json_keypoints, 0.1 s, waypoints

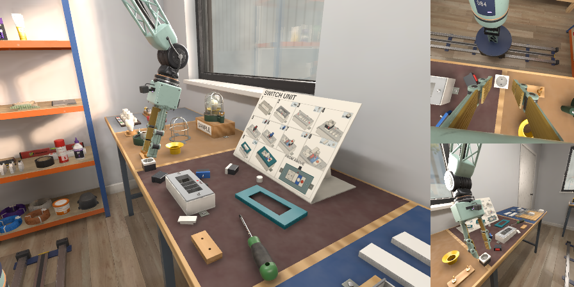R 608 156 82, -34 0 -94, 1 100 -1, 62. Base. Camera 412 -710 390, 45 83 -33, 87 -48 -3
{"arm": {"points": [648.9, 156.3, 194.6, 607.3, 115.2, 82.1, 608.5, 197.2, 81.6]}, "base": [0.0, 0.0, 0.000]}

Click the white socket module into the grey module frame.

{"arm": {"points": [646.7, 154.6, 189.0, 606.0, 114.1, 75.9, 606.6, 196.1, 76.1]}, "base": [0.0, 0.6, 0.000]}
